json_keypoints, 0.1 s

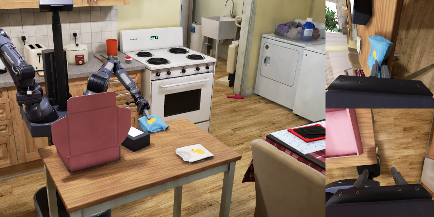R 339 -251 221, 0 0 -100, 0 -100 0, 67. L 268 453 35, 87 -1 -50, -50 0 -87, 6. Base. Camera 2041 -494 943, -79 47 -38, 50 87 3
{"right": {"points": [339.3, -250.7, 341.1, 339.1, -207.7, 221.1, 338.9, -294.2, 221.2]}, "left": {"points": [164.1, 453.9, 95.1, 261.7, 453.3, 24.0, 274.6, 453.3, 46.5]}, "base": [0.0, 0.0, 0.000]}

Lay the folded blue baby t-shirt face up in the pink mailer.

{"right": {"points": [339.4, -250.9, 341.1, 339.1, -207.7, 221.1, 338.8, -294.2, 221.2]}, "left": {"points": [167.0, 454.8, 114.6, 264.5, 454.1, 43.4, 277.6, 454.1, 66.2]}}
